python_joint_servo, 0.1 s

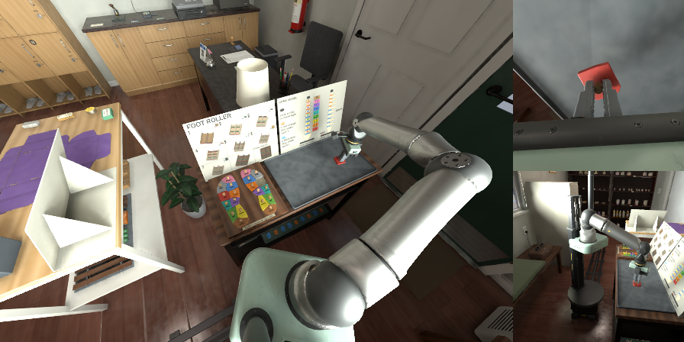R joints 49 67 60 80 -60 67 -80, 634 -169 68, 0 0 -100, 99 15 0, 11. Torso joints 491. Base. Head 10 54. Camera 5 162 733, 58 10 -81, 17 -99 0
arm.servo_j([0.849, 1.169, 1.046, 1.393, -1.043, 1.172, -1.399])
arm.gripper.move(0.011)
torso.move(0.491)
base.move(0.000, 0.000, 0.000)
head.move(0.169, 0.943)

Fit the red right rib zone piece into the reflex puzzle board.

arm.servo_j([0.839, 1.082, 1.036, 1.495, -0.985, 1.140, -1.099])
arm.gripper.move(0.000)
